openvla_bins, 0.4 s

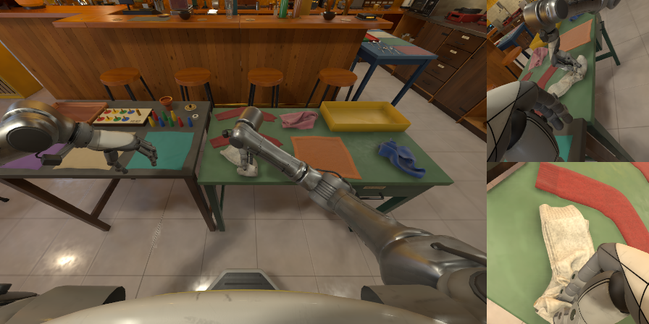R 6 16 715, 0 93 36, -1 -36 93, 2, tips 16 37 136, 24 55 136, 6 57 137, -11 52 131. L -341 13 529, 0 64 77, -87 38 -32, 69, tips 12 -8 134, 25 -94 135, 7 -93 135, -11 -94 131. Base. Head 0 50. Camera 1415, 0 -64 -77

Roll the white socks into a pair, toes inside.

128 124 137 74 129 127 0 128 128 128 128 128 128 128 128 128 128 128 128 128 128 128 128 128 128 170 128 128 128 128 128 128 128 128 128 128 128 128 128 128 128 128 128
